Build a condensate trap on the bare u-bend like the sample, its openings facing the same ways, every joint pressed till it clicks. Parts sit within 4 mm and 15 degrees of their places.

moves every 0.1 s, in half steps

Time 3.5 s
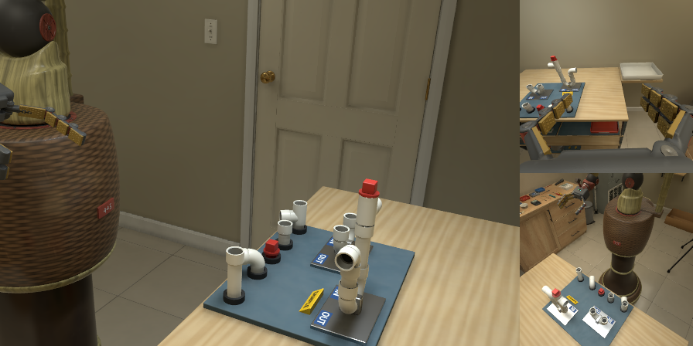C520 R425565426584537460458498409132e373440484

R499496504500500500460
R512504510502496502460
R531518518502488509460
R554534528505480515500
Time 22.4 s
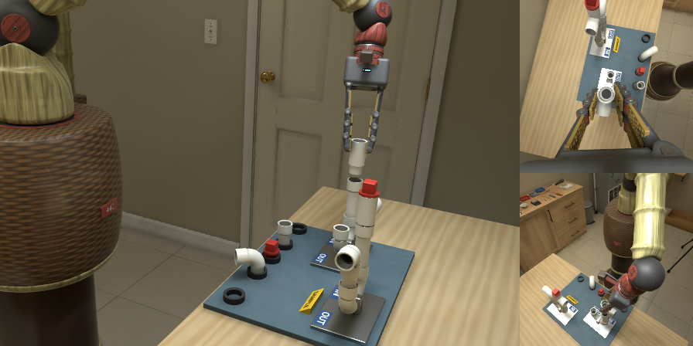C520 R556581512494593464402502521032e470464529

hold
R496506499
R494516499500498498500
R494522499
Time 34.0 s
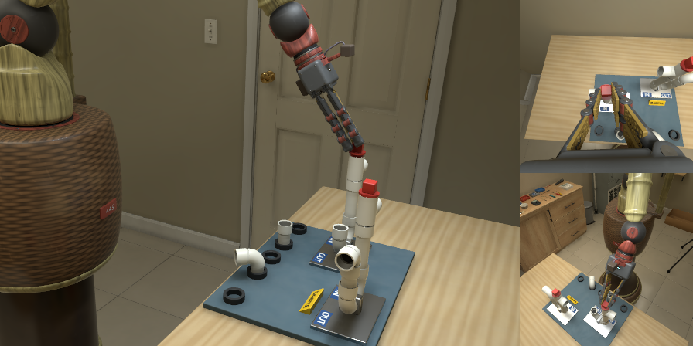C520 R553579513553582479463500407021e448443524

R490536498
R486548497503500505500
R486560497503500507500
R486562497
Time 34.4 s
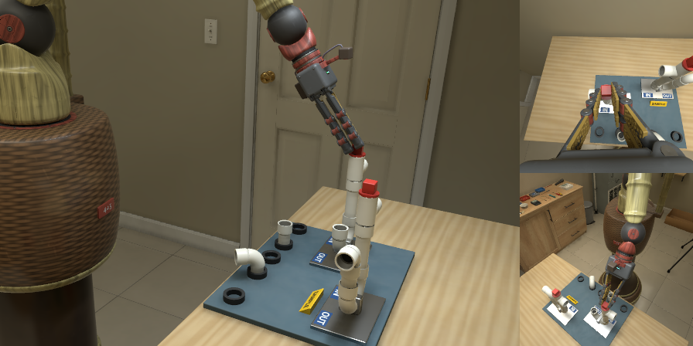C520 R553580513555581479463501407021e449445524

hold
hold
R488544498
R490526498502500509500
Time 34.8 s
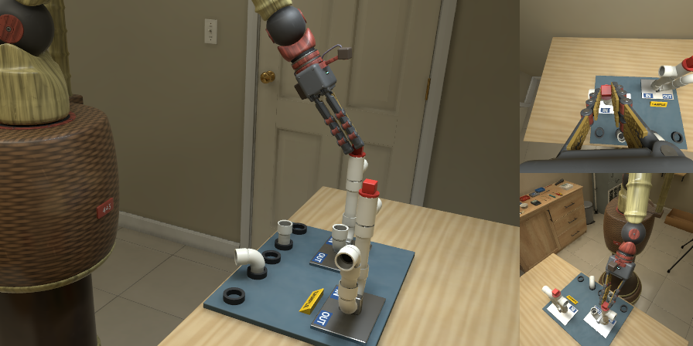C520 R553580513555581479463501407021e449445524

R492512499
R492498499
R492492499501500504500
R492490499
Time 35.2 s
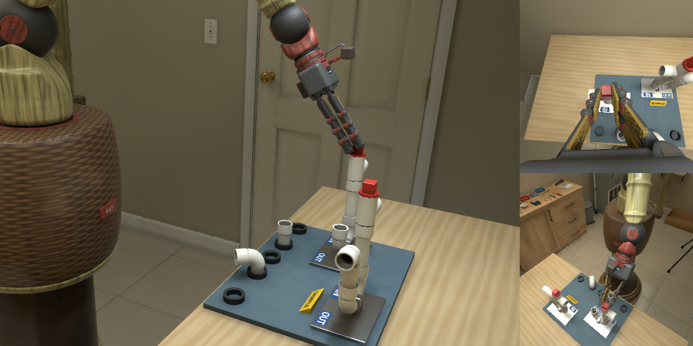C520 R553580513553582479463500407021e448443524

hold
R492490500
hold
hold
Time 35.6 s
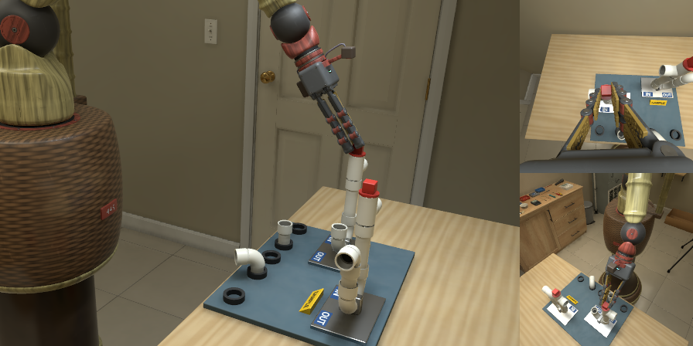C520 R553580514553582480463500407021e448443524

R494490497
R494490497498500500515
hold
hold
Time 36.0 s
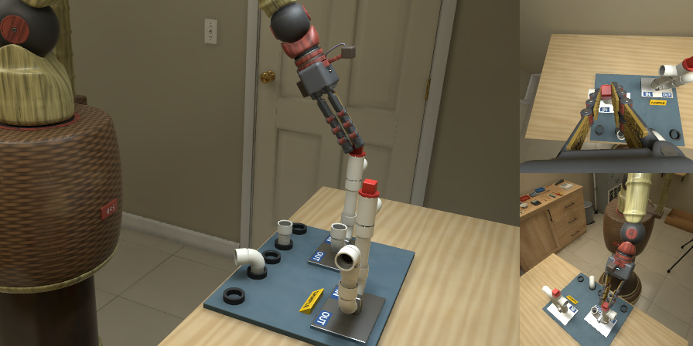C520 R553580513553582480464500407021e447442524

hold
hold
R496504499500500500500
hold
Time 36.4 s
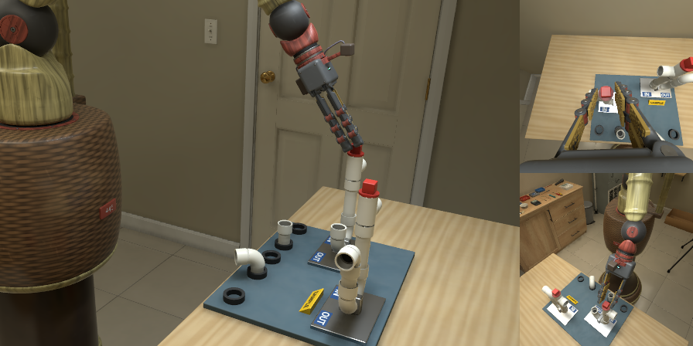C520 R553578514553582479463500407036e447442524

hold
hold
hold
hold
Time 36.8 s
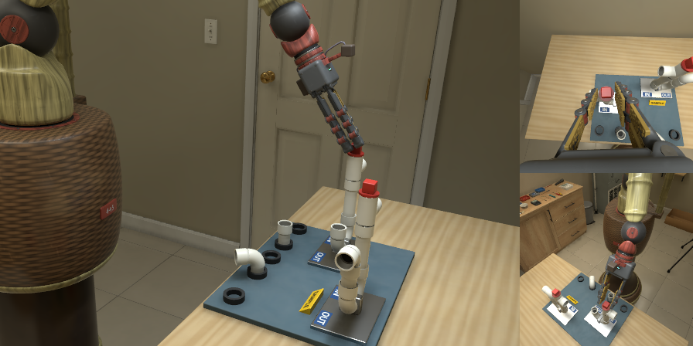C520 R553579514553582479463500407036e447442524

hold
R496500497
hold
hold
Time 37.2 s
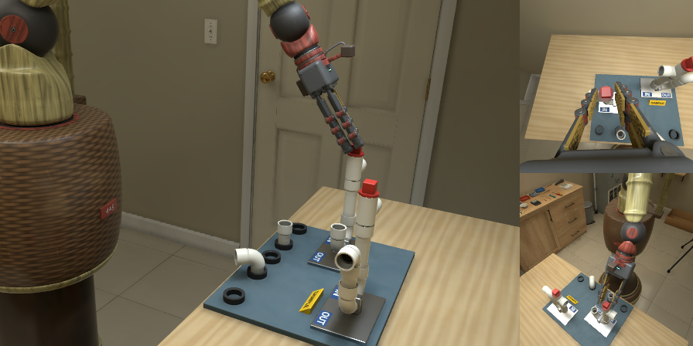C520 R553579513553582479463500407036e448442524

R494498499
hold
hold
R492472500
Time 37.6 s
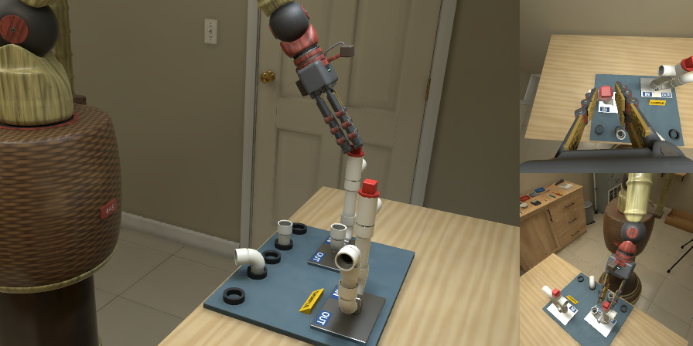C520 R553579514553582479463500407036e447442524

R484450501500498500500
R469454502502486502500
R453480501501474504520
R456512498502468502500
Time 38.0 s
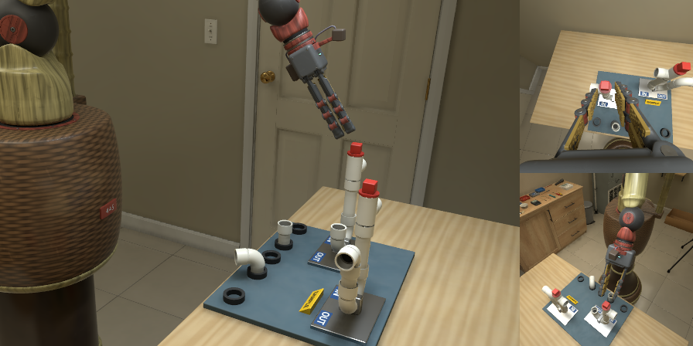C520 R546572514554583486476500403036e439436522

R460540497502468502500
R464552497501470504500
R465546500502474502500
R466542498500478500500
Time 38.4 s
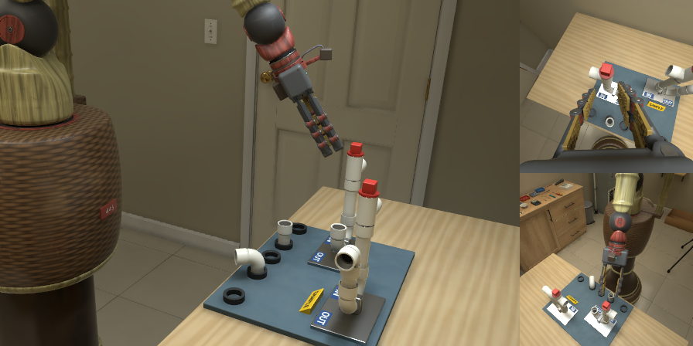C520 R540581514554584497495500400048e436441518

R460544497500476500500
R452558495500474502500
R448572494500472502500
R444582494502472500500
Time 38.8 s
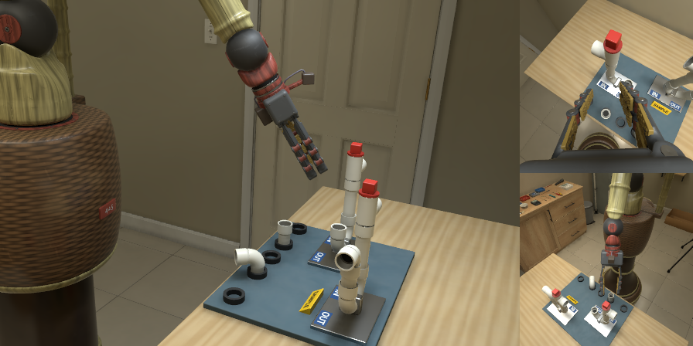C520 R530596513553584509517499401056e430453515

R438586494502474500500
R438590494500478500500
R444590496500480500500
R460576497500486500500
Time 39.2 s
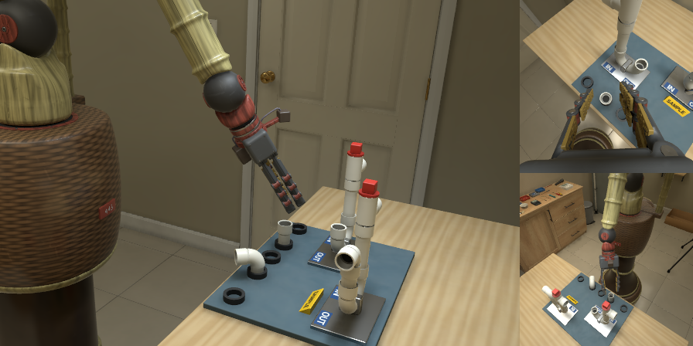C520 R519615512551584518533500406056e424470512

R478558498500492500500e521542488
R490530498500496500500e526518493
Re515506495
hold
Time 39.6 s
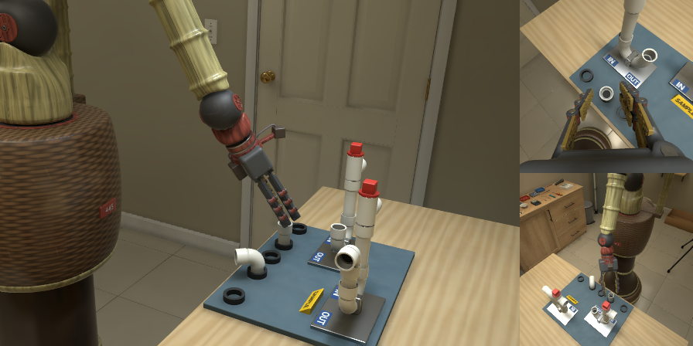C520 R518622512550584519536500407056e426476510

hold
hold
hold
R500498498
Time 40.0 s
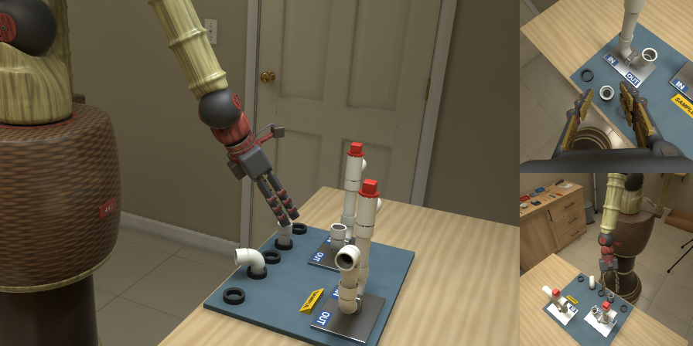C520 R517621512550584519535500406056e426475510

R500496500
hold
hold
hold
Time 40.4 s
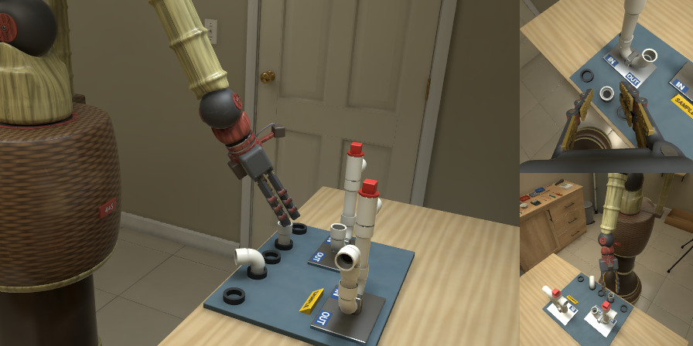C520 R518621512550584519535500406056e426475510

R502520500500500500488e523518496
R508544501500500500480
R508552501e536544494
R506540501500500498500
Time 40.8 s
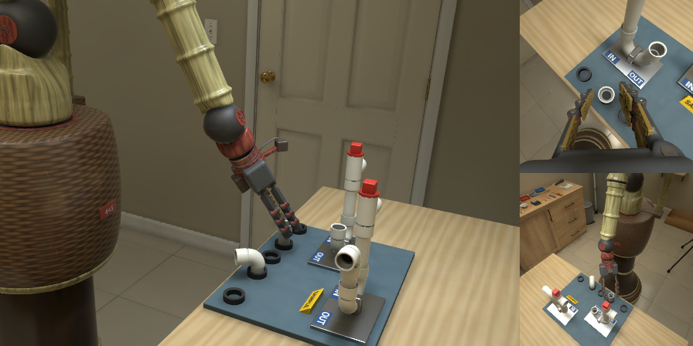C520 R520629512550585519535500407054e431481510

R498524500e519522497
hold
hold
R496498499500500500464
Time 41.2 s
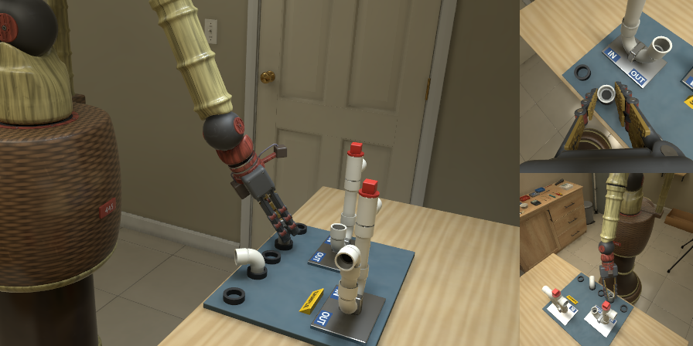C520 R520632513550584519535500407035e433484509

hold
hold
hold
hold
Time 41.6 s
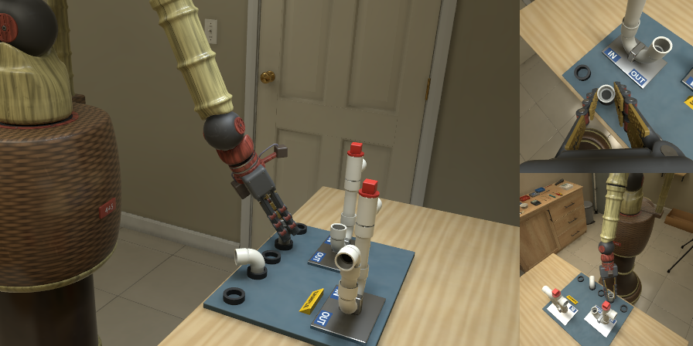C520 R520632513550584519536500407032e433484509

hold
hold
hold
hold
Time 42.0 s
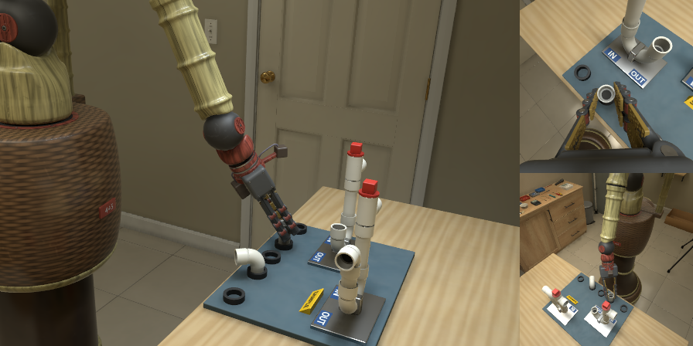C520 R520632513550584519536500407032e433484509

hold
R498472498
R501442496
R519418487
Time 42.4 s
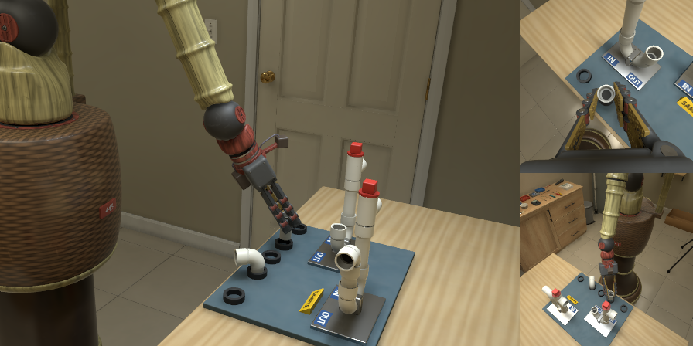C520 R520625512551584519535500406031e432479510

R537414474
R560422460
R576436451
R583448446
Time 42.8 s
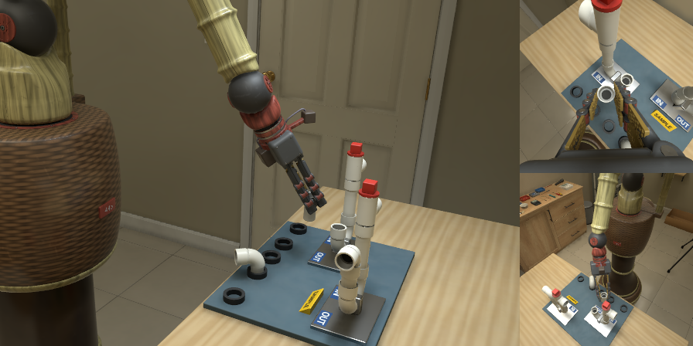C520 R534610503550585519536500407031e440466505

R581458448
R562478461
R540494473
R517498487
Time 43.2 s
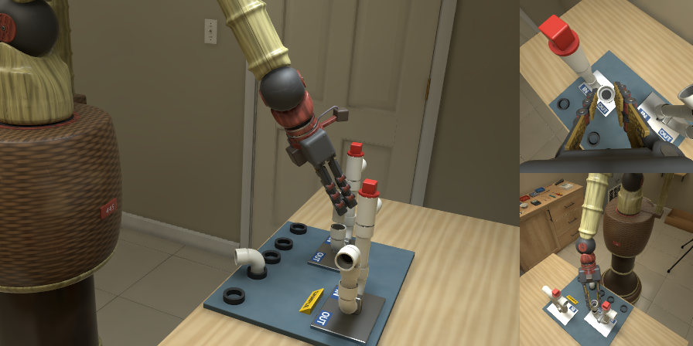C520 R546607496549585519536500407031e450465500

hold
hold
hold
R496510499e517512495
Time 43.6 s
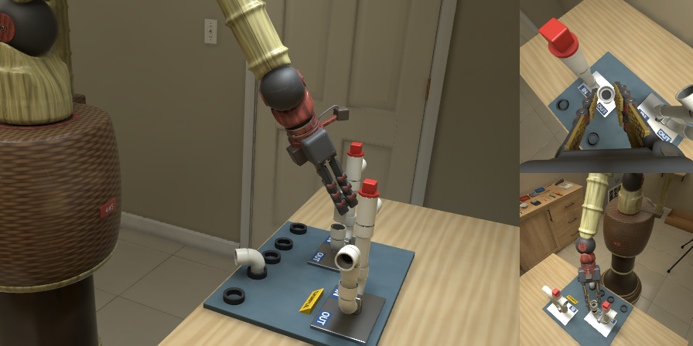C520 R547607496550584519536500407031e450465500

R496520499498500500500e519518495
R496524497
R496522499
R496524499
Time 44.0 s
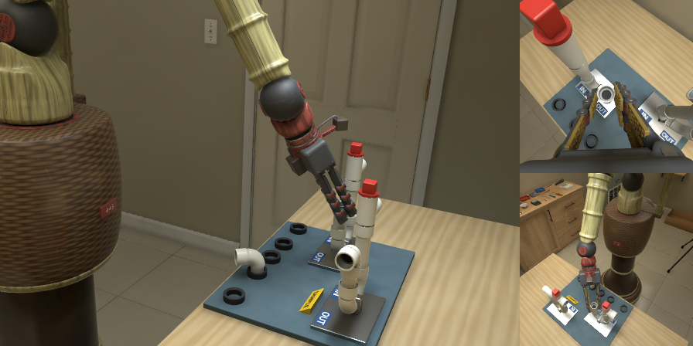C520 R547613496550585518536499407031e452469500

R496530499
R494532501
R489536502500500502500
R487548504497500504500
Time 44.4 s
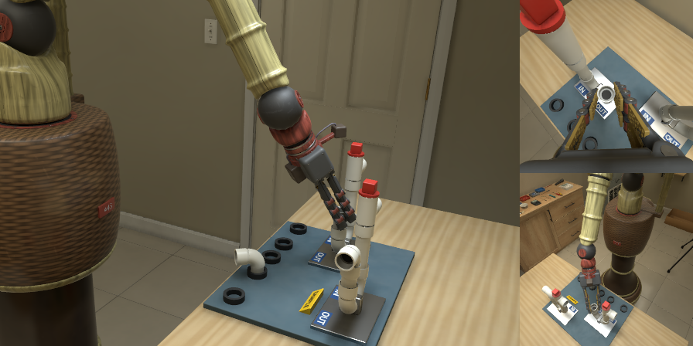C520 R547615496551584519536499407032e453473499

R485560505497500506500
R485562505
hold
hold
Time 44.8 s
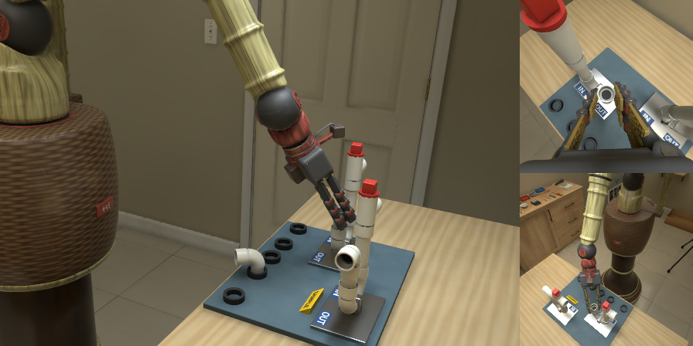C520 R547615496552583519536499407032e453474499

R487546504
R489528502499500508500
R494512501499500506500
R496500499499500504500
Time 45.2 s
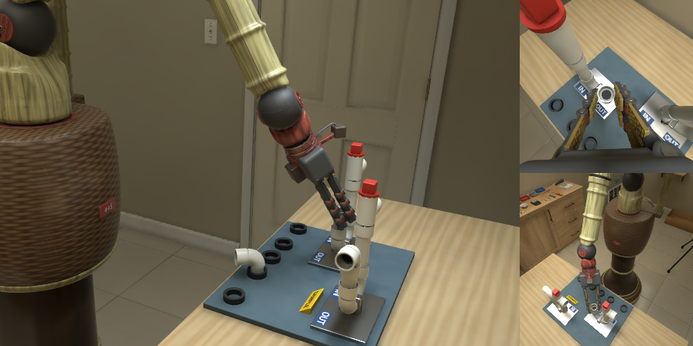C520 R547615496551584519536499407032e453473499

R496494499
R496490499
R496490499500500500500
hold
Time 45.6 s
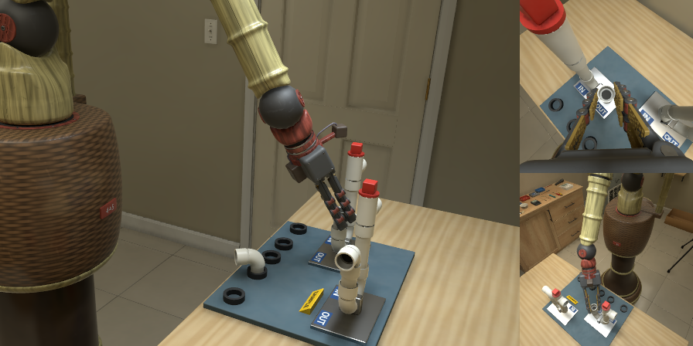C520 R547615496551584518536499407031e452472499

hold
R496490499500500500517
hold
hold
hold
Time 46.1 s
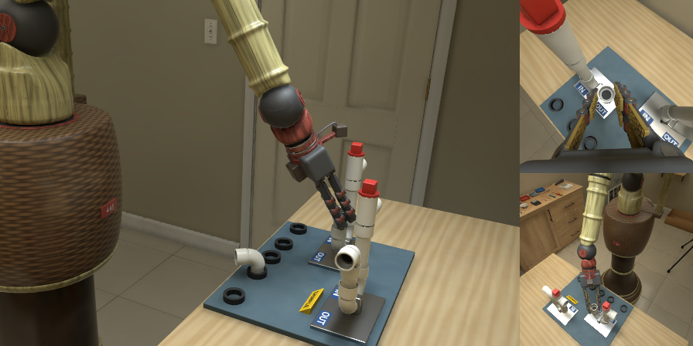C520 R547615496550584518536499407031e452471500

hold
hold
hold
hold
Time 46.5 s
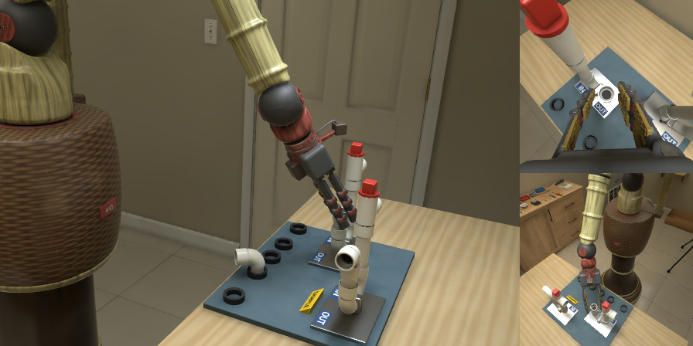C520 R547614496551584518536499407049e452471500

hold
hold
hold
hold
R493476497
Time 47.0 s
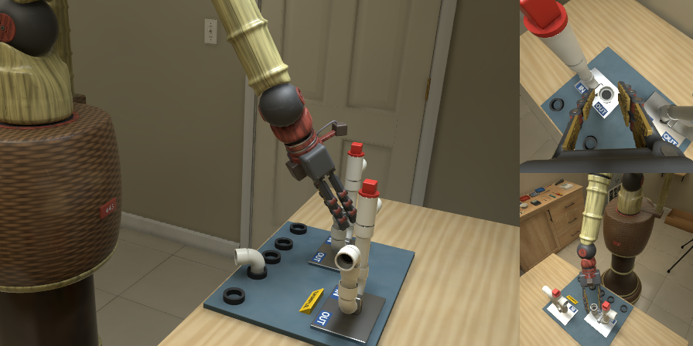C520 R547614496550584518536499407049e452471500

R485456495
R466444487500502500500
R442452481500504500506
R428482474500504500500
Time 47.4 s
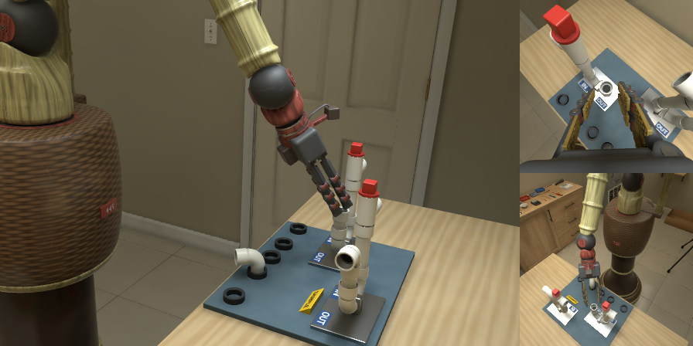C520 R542606494551584518535499406049e445462500

R418520472502504500500
R414542472502506500500
R416542472500506500500
R414540472500506500500
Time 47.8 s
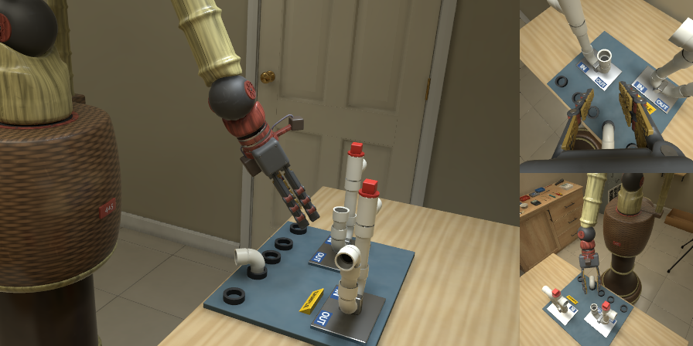C520 R523612487552584516531499405055e435465497

R414540472500508502500
R415540474500508502500
R421536475500506500500
R437528480500504500500
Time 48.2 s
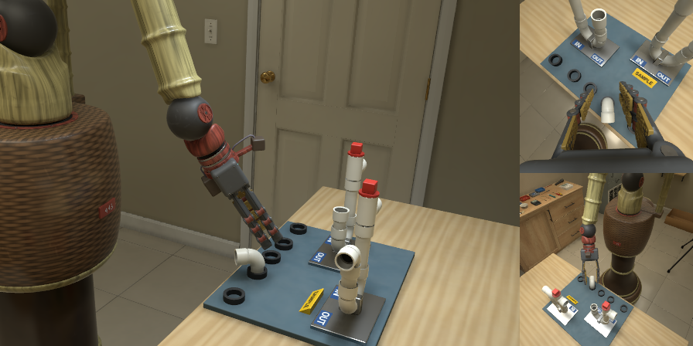C520 R505620481553584513526499403055e426470495

R456520486
R477510494500502502500
hold
hold
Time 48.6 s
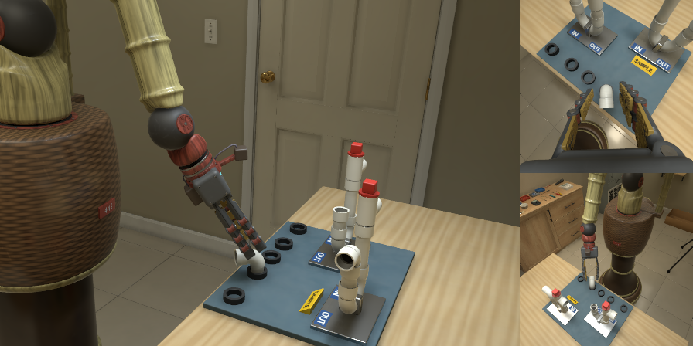C520 R500624479552584513524500403055e423472494

hold
hold
hold
R504520501500500500488
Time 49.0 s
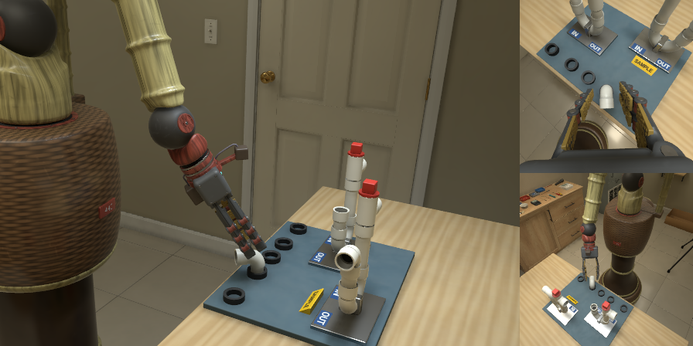C520 R500624479552584513524499403055e423472494

R508544501500500500480e531540487
R507552503
R506544501e531536485
R500522502e522520490
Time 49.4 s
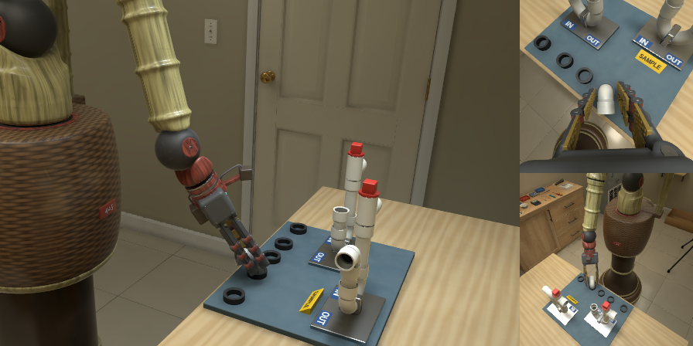C520 R502635480552585513524500403042e429480492

R496506501
hold
R496496501500500500465
hold
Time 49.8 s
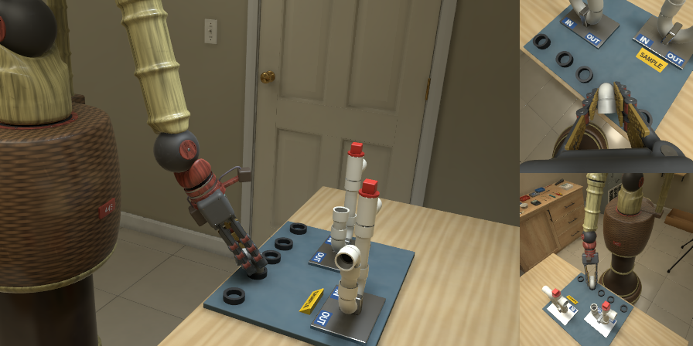C520 R501635480552584513524500403032e430480491

R500498500
hold
hold
hold
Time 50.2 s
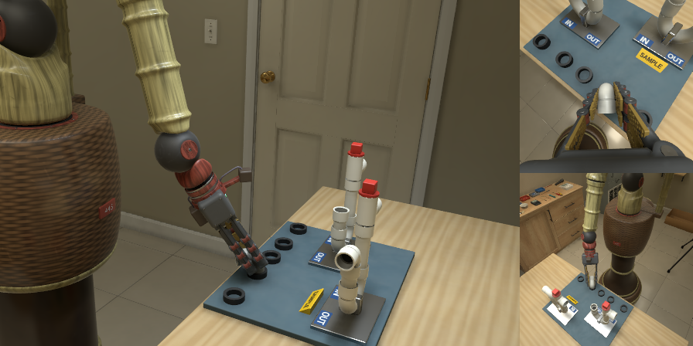C520 R502635480552584513524500403031e430480491

hold
hold
hold
hold
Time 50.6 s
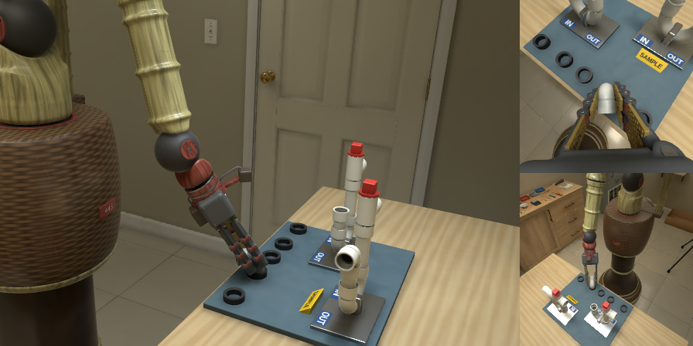C520 R502635480552584513524500403030e430480491

hold
R498472500
R502444500500498500500
R519422506500488500500
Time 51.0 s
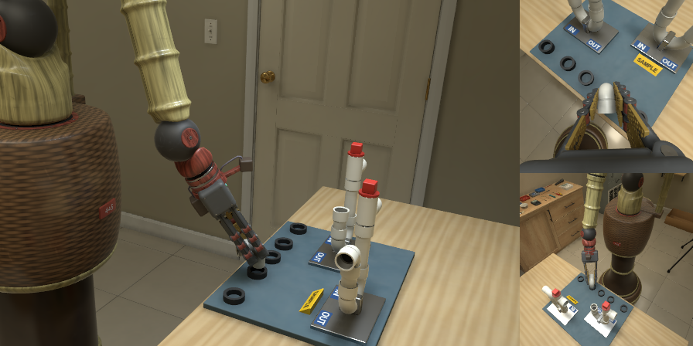C520 R502627480552584513526499403030e428476492

R539416511500478500500
R556426515500470500500
R566442516502464500500
R570452519502460500500
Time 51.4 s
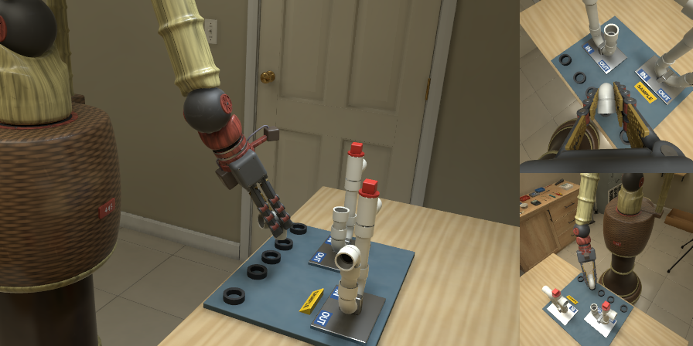C520 R515614484547585525547500412030e435464491

R570452519502460498500
R568450519500462498500
R567452521500462498500
R569456521500462498500
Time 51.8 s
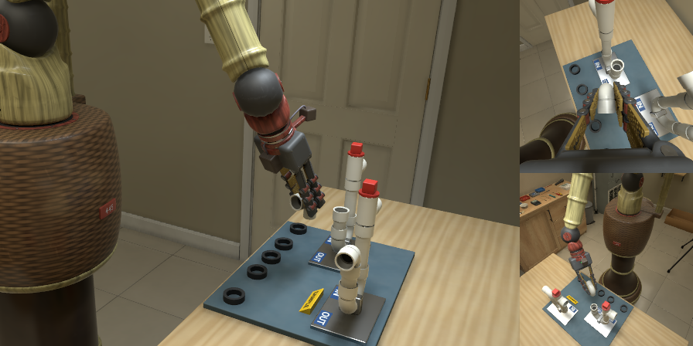C520 R530604488538585537571499429030e445462489

R572460520500464500500
R570466519500464500500
R562474518500464498500
R543488512502470498500
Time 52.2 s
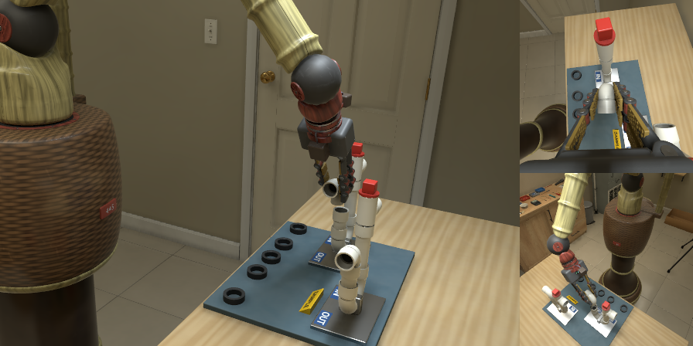C520 R544599492526585546587500451030e455465489

R521498506500480498500
R506502501500490498500
hold
hold
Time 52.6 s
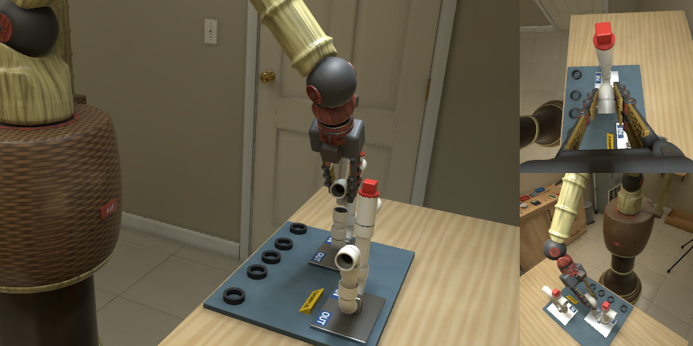C520 R546599493523585548590499457030e458469489

hold
R496508499
R496518499498500500500
R496522499
